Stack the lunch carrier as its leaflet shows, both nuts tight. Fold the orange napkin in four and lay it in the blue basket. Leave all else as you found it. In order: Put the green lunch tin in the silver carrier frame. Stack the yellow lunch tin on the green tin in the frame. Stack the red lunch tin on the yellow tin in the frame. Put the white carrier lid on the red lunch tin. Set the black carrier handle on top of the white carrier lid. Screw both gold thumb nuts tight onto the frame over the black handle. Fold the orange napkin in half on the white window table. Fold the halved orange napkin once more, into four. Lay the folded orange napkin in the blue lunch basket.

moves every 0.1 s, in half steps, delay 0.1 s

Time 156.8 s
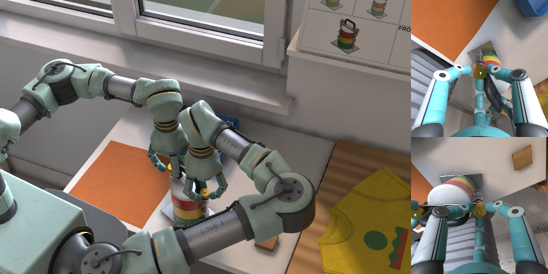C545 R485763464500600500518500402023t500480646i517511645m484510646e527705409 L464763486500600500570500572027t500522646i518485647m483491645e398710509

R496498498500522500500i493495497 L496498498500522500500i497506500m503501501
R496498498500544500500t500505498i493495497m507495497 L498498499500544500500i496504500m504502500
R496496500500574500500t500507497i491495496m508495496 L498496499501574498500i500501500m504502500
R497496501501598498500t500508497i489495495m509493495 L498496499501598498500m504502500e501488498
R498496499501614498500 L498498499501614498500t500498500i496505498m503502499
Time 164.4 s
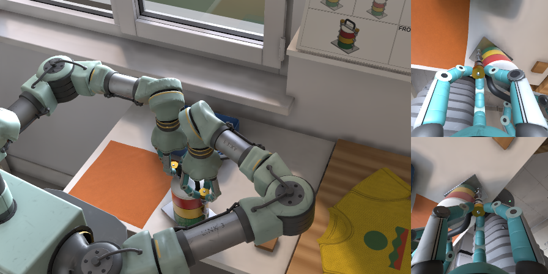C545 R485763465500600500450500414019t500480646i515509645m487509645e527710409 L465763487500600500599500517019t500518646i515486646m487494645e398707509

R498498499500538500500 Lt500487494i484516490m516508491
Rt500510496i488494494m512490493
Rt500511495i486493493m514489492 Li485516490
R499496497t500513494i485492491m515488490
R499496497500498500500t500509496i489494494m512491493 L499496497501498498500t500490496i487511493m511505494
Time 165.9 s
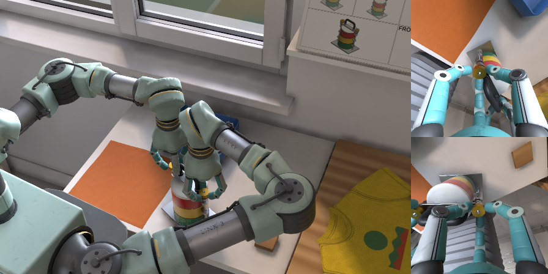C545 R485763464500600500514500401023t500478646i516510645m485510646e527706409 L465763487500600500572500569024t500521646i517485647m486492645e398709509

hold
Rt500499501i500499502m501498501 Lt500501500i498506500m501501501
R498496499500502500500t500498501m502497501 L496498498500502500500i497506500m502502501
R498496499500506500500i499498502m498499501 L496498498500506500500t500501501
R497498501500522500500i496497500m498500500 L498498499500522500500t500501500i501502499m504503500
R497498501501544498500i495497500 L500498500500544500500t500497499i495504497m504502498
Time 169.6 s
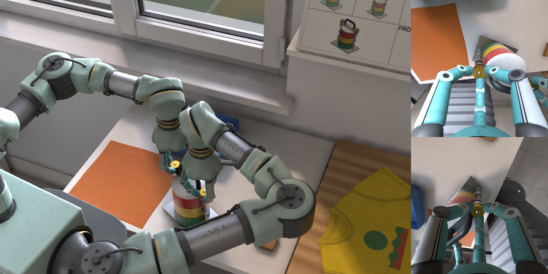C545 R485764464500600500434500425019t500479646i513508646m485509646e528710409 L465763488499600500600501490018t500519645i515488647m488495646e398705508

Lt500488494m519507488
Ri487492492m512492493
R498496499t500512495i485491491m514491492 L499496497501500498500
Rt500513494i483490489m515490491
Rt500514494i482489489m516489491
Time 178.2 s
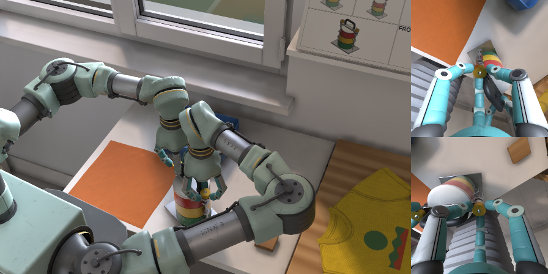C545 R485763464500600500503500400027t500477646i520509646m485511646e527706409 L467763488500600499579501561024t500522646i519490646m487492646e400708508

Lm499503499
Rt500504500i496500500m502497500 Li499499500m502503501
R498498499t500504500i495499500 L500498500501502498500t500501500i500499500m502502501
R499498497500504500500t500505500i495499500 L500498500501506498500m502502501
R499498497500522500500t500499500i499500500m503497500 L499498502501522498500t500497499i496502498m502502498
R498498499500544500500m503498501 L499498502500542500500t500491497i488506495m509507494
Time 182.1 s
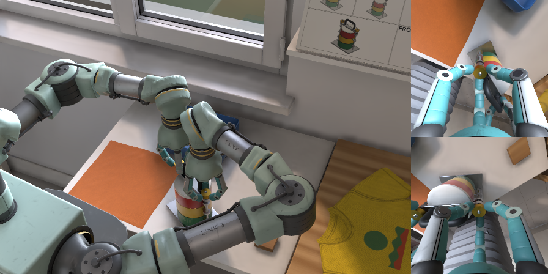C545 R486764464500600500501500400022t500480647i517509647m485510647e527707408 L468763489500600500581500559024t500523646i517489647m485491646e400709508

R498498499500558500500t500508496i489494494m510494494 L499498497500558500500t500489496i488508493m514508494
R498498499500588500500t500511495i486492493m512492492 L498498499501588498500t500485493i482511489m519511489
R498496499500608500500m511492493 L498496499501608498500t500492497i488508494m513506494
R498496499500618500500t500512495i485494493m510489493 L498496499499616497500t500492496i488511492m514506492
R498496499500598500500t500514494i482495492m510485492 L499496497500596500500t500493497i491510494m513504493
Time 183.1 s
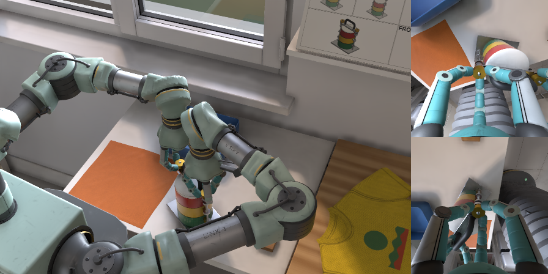C545 R486764464500600500420500440019t500481646i516503645m490514645e528712409 L468763489500600500596500471019t500519645i514488646m487494645e400703507

R497496501501492498500t500507497i491499497m507491496 L498496495498494499500t500494498i493508496m509504496
R497496501501480498500t500501500i500499500m501500500 L498496495498482499500t500501500i499500500m499500500
R496496500500452500500t500499500i501500500m499501500 L498496495500452500500t500502500i501499500m498499500
R496496498500416500500t500497500i502501500m498501500 L499498497500414500500
R498498499500386500500i501501499m498500499 L497498496500386500500e505530503
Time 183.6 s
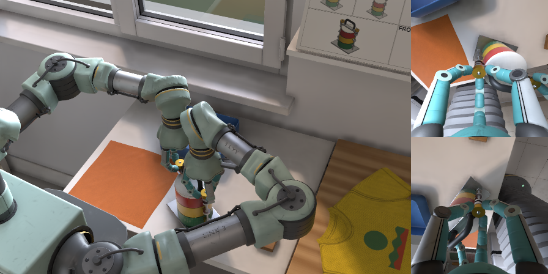C545 R486764464500600500439500420023t500478647i518504646m488515646e528710409 L468763489500600500600500497023t500521645i518487647m486493646e400704507

R498496499500372500500 L496498498500372500500t500499500
R496496498500394500500 L496498498500394500500t500498500
R496496498500438500500t500501499 L496498500500436500500t500497500
Rt500501500 Lt500496499
Rt500501500
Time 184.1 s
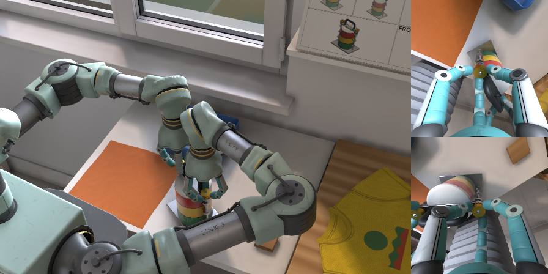C545 R486764464500600500502500400025t500478646i519504645m487515645e528706408 L468763489500600500580500560023t500522646i516487646m486492646e400709508

Rt500501500 Lt500495499
Lt500495498m499502500
Rt500504500i496504501m498493501 Lt500501500i498505501m502502501
L496498498500502500500
R496498500500512500500t500499500i498504501m499494501 L496498500500514500500m503502501
R496498498500532500500t500501499m499499500 L498498499500532500500i501501499m504503500
R496500498500560500500t500507497i491496496m507497496 L498498499500558500500t500497499i495504497m504502498
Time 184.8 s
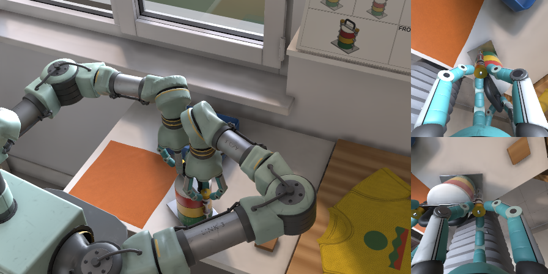C545 R486763464500600500500500400023t500479647i518508647m485510646e528706408 L468763489500600500581500558022t500523646i515490647m487493647e400709508

R498498499500588500500t500513495i484492492m513492492 L498498499501586498500t500491496i488508493m511506493
R498498499500608500500t500511496i487493494m511492494 L497498501501608498500t500489496i485510492m513507492
R498498499500616500500i488495494m509491495 L498496499501618498500t500489496i486512492m513506492
R498498499498596499500t500512495i485496493m509487494 L498494499500596500500t500491497i489513493m512503494
R497496496500558500500t500514493i483498492m509484492 L499494497500556500500i491515493m512500494
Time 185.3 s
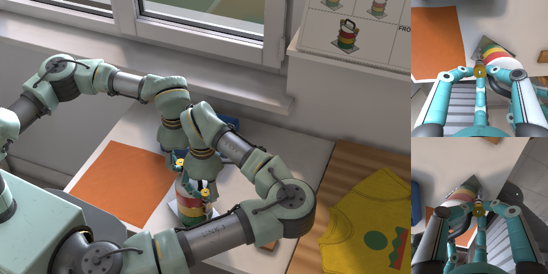C545 R486764464500600500431500427020t500480646i516504645m489513645e528711409 L468764489500600500599500486016t500520645i511487646m489498645e400704507

R496496500t500515493i482499492m510480491 Lt500491496i490518492m514501493
Ri482500492m510479490 L498496495t500489495i489520490m517502491
Rm509479491 Lt500488494i488521489m520503489
Ri482501492m508478491 L496496494498502499500i488522489
R497496501 Lm520502489
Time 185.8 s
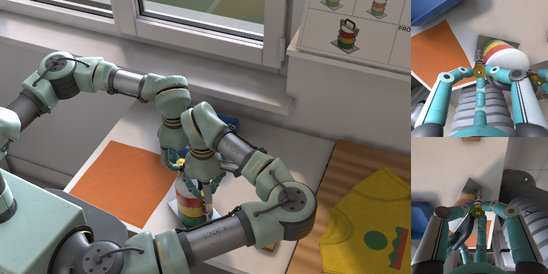C545 R486764464500600500420500440018t500481646i515504645m489514645e528712409 L468764490500600500596500472017t500520645i511487646m489497645e400703507

Rt500515493i482501492m508477490 Li488522489
R498496504501492498500t500508497i492499497m506489496 L499496493500496500500t500493497i492508495m509502495
R498494508501482498500t500499500i501499500m501500500 L503496495500484500500t500499500i500499500m499500500
R497494510501454498500t500498500i502500500m500501500 L503496495497456501500t500501500i501499500m498499500
R498494508500418500500t500497500i502500500m498501500 L502496496497420501500t500503500i502499500m497499500e508520497
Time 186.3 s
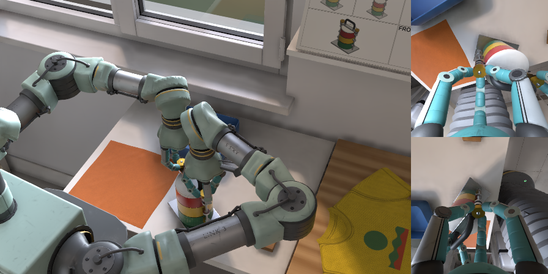C545 R486764464500600500425500434022t500480646i516506646m488515646e528711409 L469763489500600501597500477019t500520645i513486647m489496646e400703507

R497496505500390500500i500499499e494470504 L499496497498390499500t500503500
R498496504500376500500t500499500 L498498499500378500500
R497496501500398500500 L496496498500398500500i499501499
R496496498500440500500t500501500i498498498m501499499 L496498498500440500500
Ri497498498
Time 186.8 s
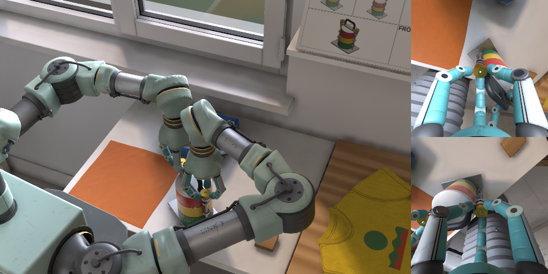C545 R486763465500600500493500400026t500478646i519506646m485515646e527705409 L469763489500600500585500553023t500524646i514486646m487494646e401708507

Lt500499500
Lt500498499
Rm502499499
Ri497498499 Lm498503500
Rt500504500i499504501m497496501 Lt500502501i500506501m501501501
Ri500505501m496496501 Li499506501m502501501
R496498498500504500500t500505500 L497498501500504500500i498506500m503501501
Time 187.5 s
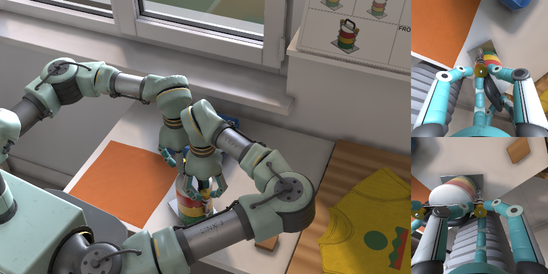C545 R486763465500600500498500400025t500481646i518508646m483513646e527705409 L469763489500600500582500557022t500525646i515489647m488493646e401708507

R496498498500522500500t500505500 L497498501500522500500i501502499m504502500
R496498498500544500500t500501500i499500500m501499500 L498498499500544500500m502501500
R498498499500574500500t500504497i494496497m507496497 L498498499500574500500t500494498i493507496m507504496
R498498499500598500500t500509495i488493494m512493494 L498496499501598498500t500489496i485511492m513507491e501492498
R498498499500614500500t500510495i486493494m512493494 L499496502501614498500t500485493i480515488m518510487
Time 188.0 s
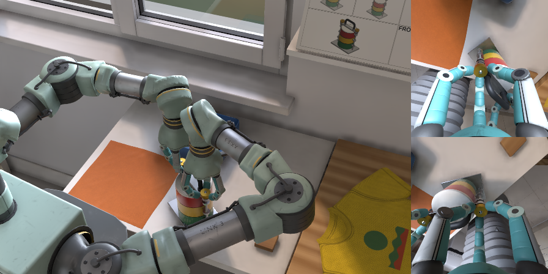C545 R486763465500600500466500406021t500484646i518509646m483510646e527708409 L469763489500600499596501528019t500523646i513488646m490495646e401706507

R496498498500612500500i486496494m511492494 L498496499501614498500t500486494i483515489m515508490
R497496496500578500500i485498495m511490494 L498496499500580500500t500487495i489513492m509505495
Rt500510495i481498492m511488493 Lt500487495i497514495m513505493
R496496498501510498500t500511495i478498491m513489492 Lt500486494i506511500m516504491
Rt500511494i477497489m513489491 Li508511502m518504490
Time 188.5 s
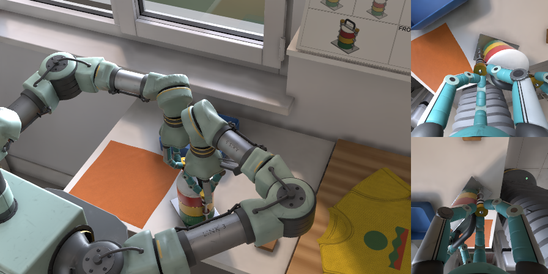C545 R486763465500600500418500442019t500486645i520506646m485510645e528710409 L470763491500600500595500469011t500523646i497492640m491500644e401703506

Ri477497489
Rt500510495i477497490 Li510512502
hold
R497496501500498500500t500507497i484495493m510491494 L495498488497502501500t499488495i506506502m513504493
R496496498500490500500t500503499i494499498m504497498 L491500487497492501500t500496499i502502501m505501498
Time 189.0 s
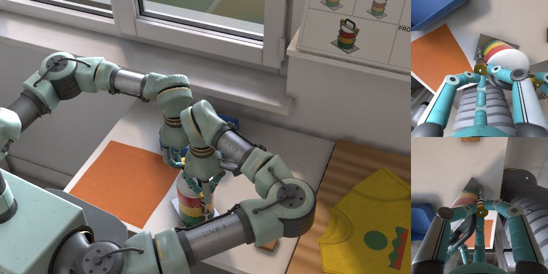C545 R486763465500600500418500442019t500486645i519507646m485510645e528710410 L470763490500600501595500469011t500523646i497493640m491500644e401703506

R496496498500474500500t500499500i501500500m500501500 L490502484497476501500t500501500i501500500m499500500
R497496496500442500500t500498500i501501500m498501500 L490502484497438501500t500502500i502499500m498499500
R497496496500412500500i501501500 L491502487497402501500t500504500i503498500m497498500
R497498496500392500500 L493500492497378501500m497498500
R496498498500392500500i499500500 L495500497497378501500e503532504
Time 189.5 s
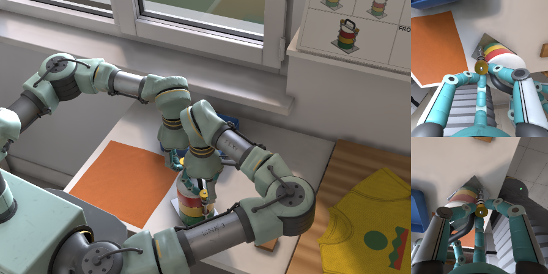C545 R486763465500600500440500420024t500484645i521508646m482510646e527708409 L469763489500600500600500503015t500527647i499491641m489500644e400705507

R497498501500424500500t500500499m501501499 L496500503500414500500
Rm502501499 L495500506
Lt500496499
Rt500503499m503500499 L490498502499496502500
Lt500494498
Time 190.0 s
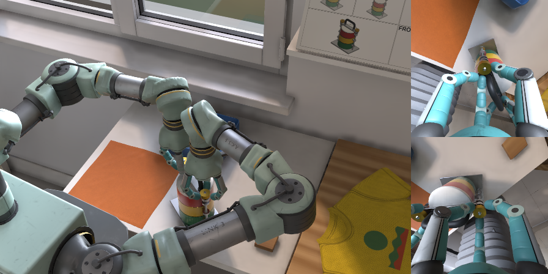C545 R486763465500600500487500401025t500482645i520508646m482512645e527706409 L469763488501600500583499556020t500531647i501490641m487498644e401708507

hold
Rt500502499m503499499 Lt500493498
Rt500498501i496501500m498501501 L493500501t500497499i509504506m502496502
Rt500497501i495501500m497501501 L490500506t500498499m503496502
R496496498500504500500 L488500510499504502500t500499500i506504505
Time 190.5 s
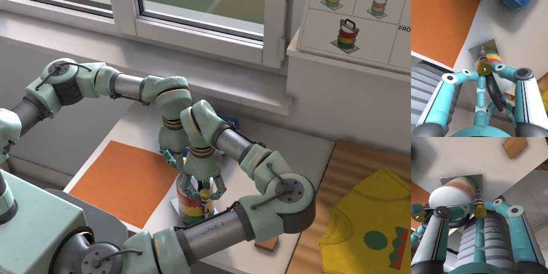C545 R486763465500600500487500401025t500481646i518509646m481512646e527706409 L469763488500600500583500556020t500532647i508493645m489495646e401708507

R496496498500522500500i496499501m498500501 L489500508499520502500i499503502m504501501
R496496498500544500500i496498501 L491498505499542502500t500498499i496503500m504502500
R496498498501574498500t500503499i496499498m503498499 L494498504500572500500t500498499i495503499m504502500
R496498498501598498500t500506498i492496495m508495497 L496498500500596500500m505503500
R496498500500612500500t500507497i491496494m509495496 L496498498500610500500t500493498i493504496m506504496
